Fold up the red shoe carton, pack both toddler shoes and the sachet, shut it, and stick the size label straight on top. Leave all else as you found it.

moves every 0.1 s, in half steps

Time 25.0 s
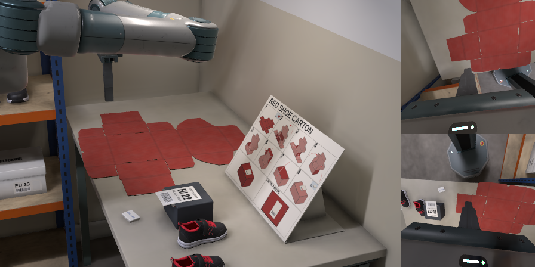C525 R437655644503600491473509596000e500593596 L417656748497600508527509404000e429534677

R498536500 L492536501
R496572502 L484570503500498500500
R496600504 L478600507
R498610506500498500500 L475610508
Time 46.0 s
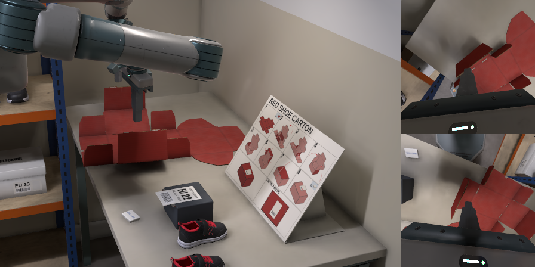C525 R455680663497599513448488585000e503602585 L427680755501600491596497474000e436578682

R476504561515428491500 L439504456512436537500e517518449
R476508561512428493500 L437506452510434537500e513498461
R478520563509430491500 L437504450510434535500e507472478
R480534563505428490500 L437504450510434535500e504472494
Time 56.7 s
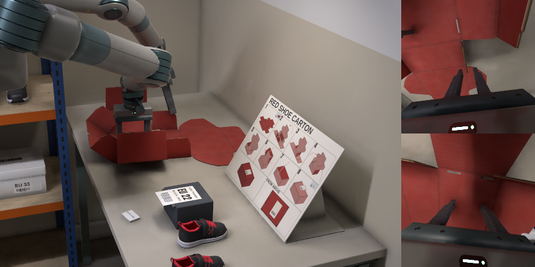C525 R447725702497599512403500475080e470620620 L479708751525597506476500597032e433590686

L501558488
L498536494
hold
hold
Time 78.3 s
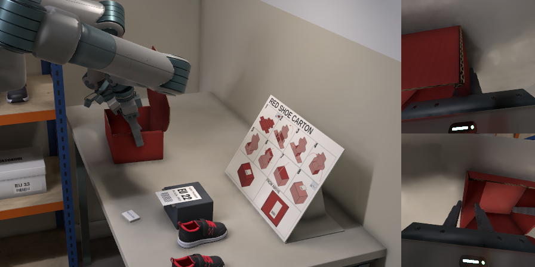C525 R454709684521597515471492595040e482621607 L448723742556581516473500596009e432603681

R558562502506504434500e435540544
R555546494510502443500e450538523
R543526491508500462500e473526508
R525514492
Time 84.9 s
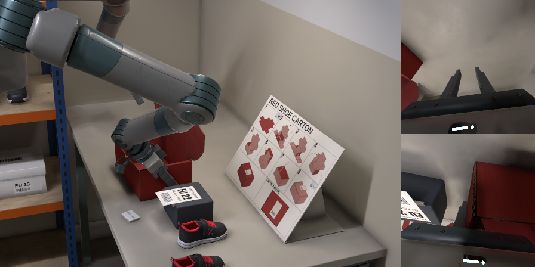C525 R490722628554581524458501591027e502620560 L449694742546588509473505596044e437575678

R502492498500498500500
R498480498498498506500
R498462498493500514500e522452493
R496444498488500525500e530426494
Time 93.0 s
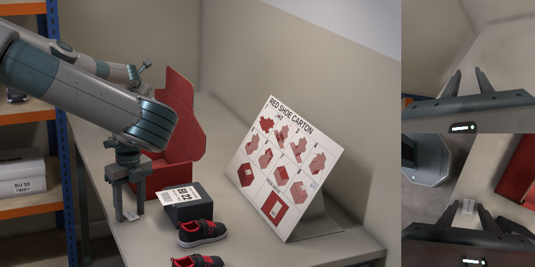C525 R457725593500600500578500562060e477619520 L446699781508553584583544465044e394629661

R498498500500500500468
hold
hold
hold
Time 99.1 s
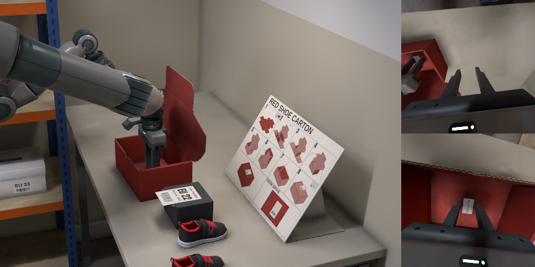C525 R468724651500600500457500590043e460623572 L437686706538591518457500590044e344667662

R500472498505500492500e517482491
R498456496507500484500e529470480
R500436496512500477500e538460474
R496412496516500469500e544450467
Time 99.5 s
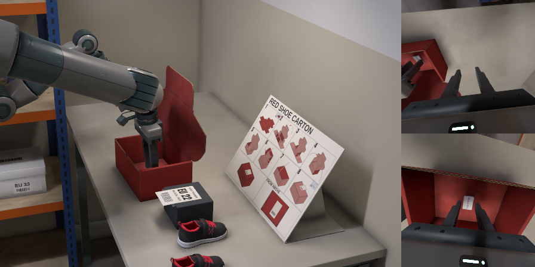C525 R468717651510599505457500590043e464618569 L437686706538591518457500590044e344667662

R500388496518500463500e546440465
R501374488518502465500e544438465
R510376473516504471500e545436457
R528402438508508497500e549448429
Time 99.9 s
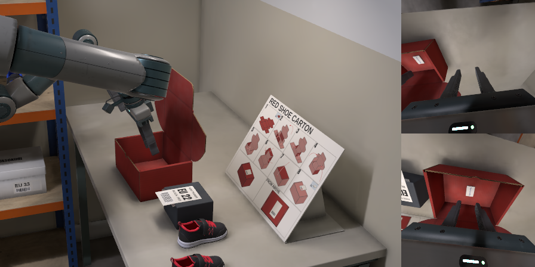C525 R469697648529594515458499591043e472608562 L436686706538591518457500590044e344667662

R547436401501510520500e553460393
R560468376500508536500e553472359
R563486366504502536500e544482345
R561500366508498531500e531494338
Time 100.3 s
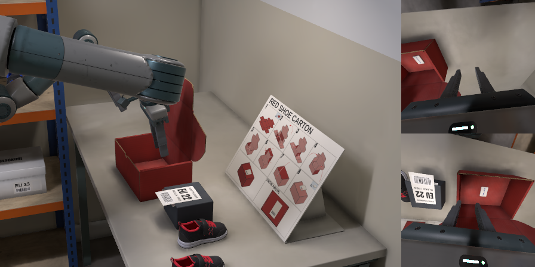C525 R477691631516598515462492592043e481602541 L437686706538591518457500590044e344667662

R559508366511494521500e519496337
R559520364513494511500e506502340
R559524362512494503500e496502345
R559524360510494495500e488498353
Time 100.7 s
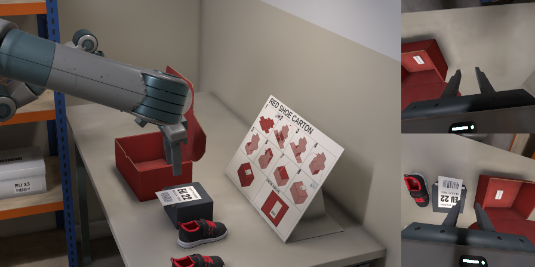C525 R489694606506597523460482590043e483601513 L437686706538591518457500590044e344667662

R559520360507492486500e481492360
R557520357503492480500e476488370
R555520357498492474500e474488384
R553524357492494471500e471488396
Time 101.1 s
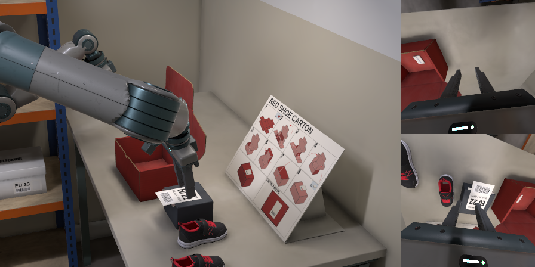C525 R498697584514596525455484588043e479600490 L437686705538591518457500590044e344667662

R551524365490496471500e472490414
R534518404491498479500e480494445
R517508449e490500475
hold
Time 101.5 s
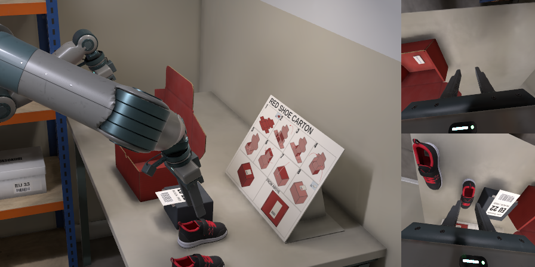C525 R505701566526594521451494587043e475598477 L437685705538591518457500590044e344667662

hold
L498498502
hold
hold
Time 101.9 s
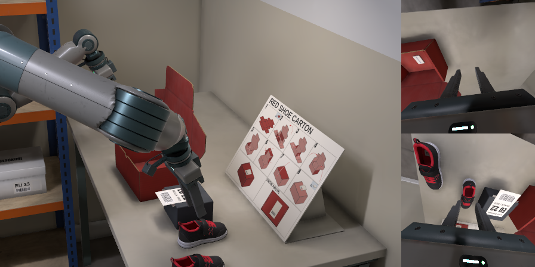C525 R505701566526594521451494587043e475598477 L437685706538591518457500590044e344667662

hold
R496496502
hold
hold
R498498502500500500530
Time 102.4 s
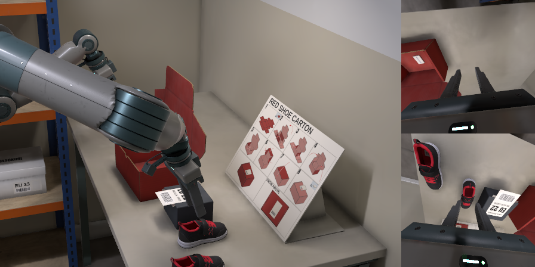C525 R505701566526594521451494587043e475598477 L437685706538591518457500590044e344667662

hold
hold
hold
R496516502496500506500
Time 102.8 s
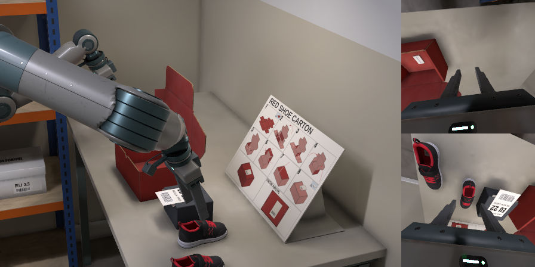C525 R505701566526594521451494587073e475598477 L437685706538591518457500590044e344667662

R494552502491500515500
R492584503484500527500
R494598504482500537500
R496588504481502539500
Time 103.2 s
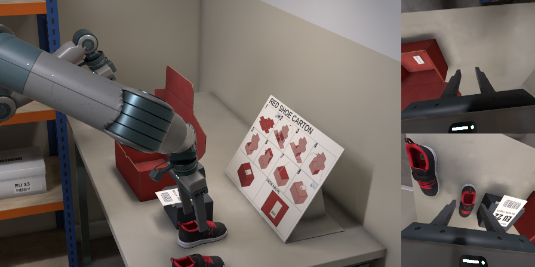C525 R504712567514598514452494588073e477603486 L437685706538591518457500590044e344667662

R498570502484502535500
R496546502488500523500
R496522500493500512500
hold
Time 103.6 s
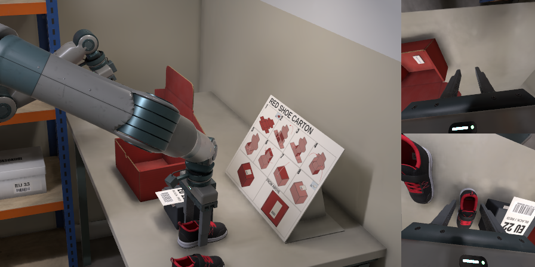C525 R504722567497600506454493588073e479608496 L437685706538591518457500590044e344667662

hold
hold
hold
R498498500500500500460
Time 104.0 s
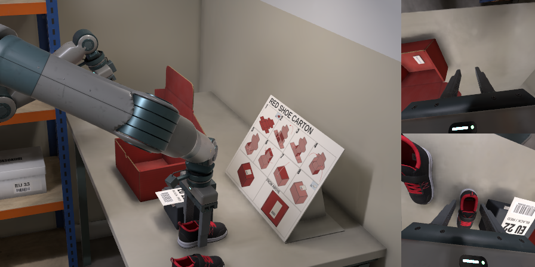C525 R504723567497600506454493588073e479608497 L437685706538591518457500590044e344667662

R498498500500500500460
R498498500500500500460
R498498500500500500490
R498498500500500500490
R498498500500500500490
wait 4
R498474500503500492500e503482488
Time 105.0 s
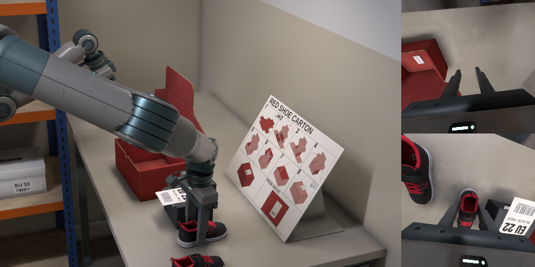C525 R504723567497600506454493588054e479608497 L437685706538591518457500590044e344667662

R496448502507500482500e502466466
R494410504512498471500e500448440
R485388509514496467500e496448436
R464380532506492476500e504454472
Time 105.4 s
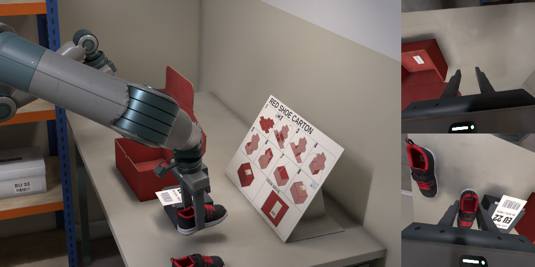C525 R503709567513598512452496587055e478601488 L437685705538591518457500590044e344667662

R442388560495488492500e517460523
R426416595490484501500e529474582
R416444621490482503500
R413468637498484500500
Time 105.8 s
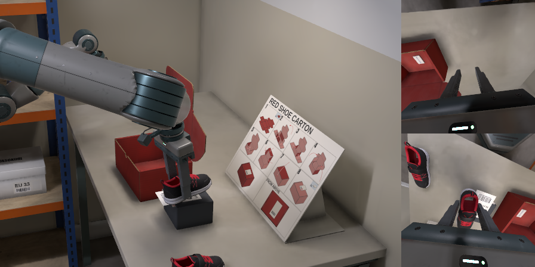C525 R493696580513599509445499584055e482596496 L437685706538591518457500590044e344667662

R412474643504486494500
R420468643513490489500e507522613
R426462644519492483500e503516610
R432458646521498479500e499514614
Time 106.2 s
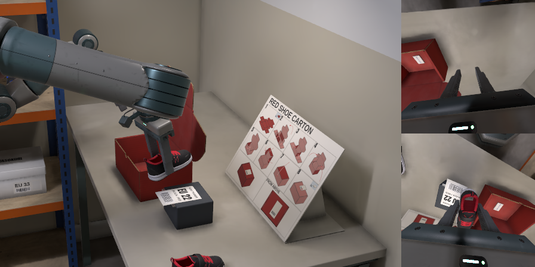C525 R479690607519597516439498580055e484599515 L437685706538591518457500590044e344667662

R434462648520502477500
R434472650515508479500
R432484650511510481500e465532662
R430500648507516484500e451534671
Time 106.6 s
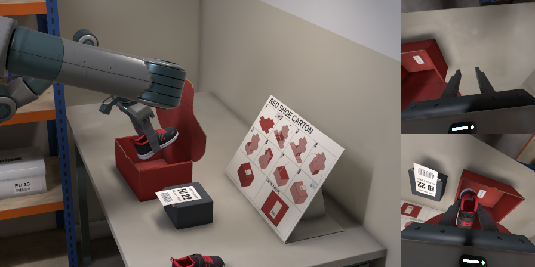C525 R470686630530593523442499581055e481603538 L437685706538591518457500590044e344667662

R432512646505518488500e437536670
R438524644502524494500e423540665
R449530635502526496500e416538649
R466522594500520498500e435528604
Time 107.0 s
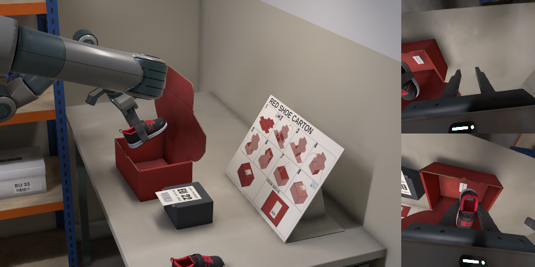C525 R459691657538591519455501589055e470609567 L437686706538591518457500590044e344667662

R483512547
R497502510502502500500
R502498496
hold
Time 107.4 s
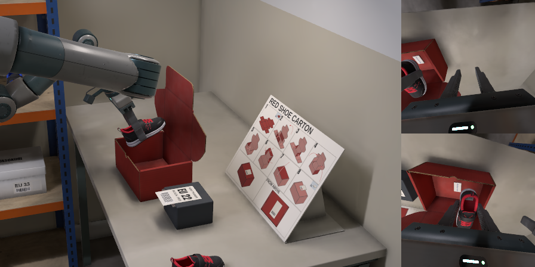C525 R458692661538591518457500590055e465611573 L437685706538591518457500590044e344667662

hold
hold
hold
R500500498
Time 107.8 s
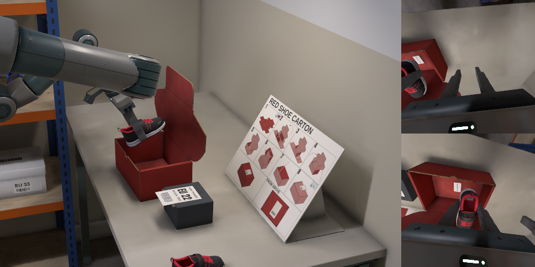C525 R458692661538591518457500590055e465611573 L437686706538591518457500590044e344667662

hold
hold
hold
hold
R498536496493502512500
